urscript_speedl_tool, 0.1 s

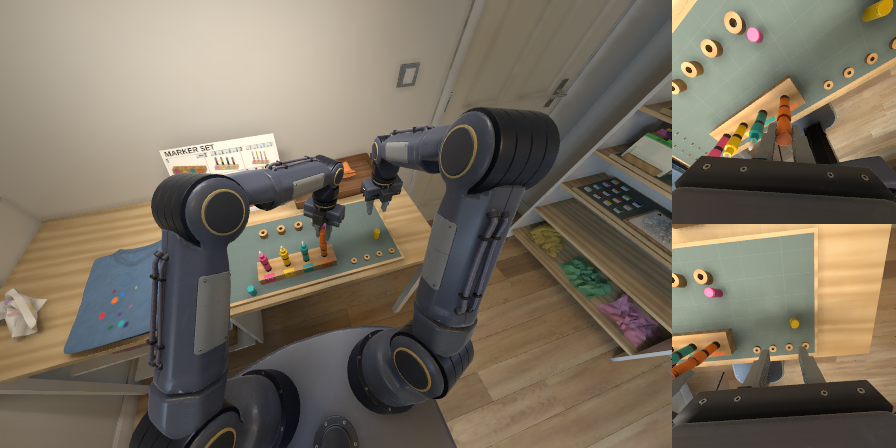R 133 551 486, 0 100 0, 96 0 28, 40. L -41 579 404, -7 98 -16, 92 0 -40, 21. Base. Camera 758, 0 79 61, 100 0 0

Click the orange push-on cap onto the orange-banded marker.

speedl(in_tool([0.000, 0.000, 0.000, 0.00, 0.00, 0.00]), a=5) # right
rq_move(162) # right
speedl(in_tool([-0.006, -0.001, 0.014, 0.01, 0.45, 0.00]), a=5) # left
rq_move(219) # left
set_base([0.000, 0.000, 0.00])
